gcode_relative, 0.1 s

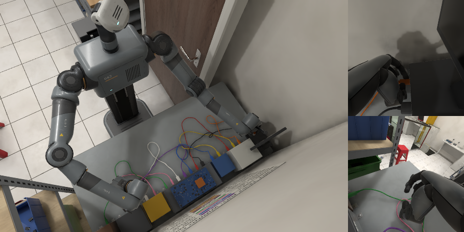R 529 -280 126, 16 -20 -97, -91 -41 -6, 10, tips 17 28 107, 26 65 109, 6 44 75, -13 40 66. L 645 561 39, 37 -12 -92, 31 -92 25, 0, tips 9 -37 106, 25 -56 110, 6 -45 63, -14 -43 57. Base. Camera 674 -149 1342, -26 25 -93, 53 84 7

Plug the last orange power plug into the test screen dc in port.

T1 G91 G1 X0.1 Y-0.4 Z0.5
T2 G91 G1 X1.0 Y-0.1 Z0.0
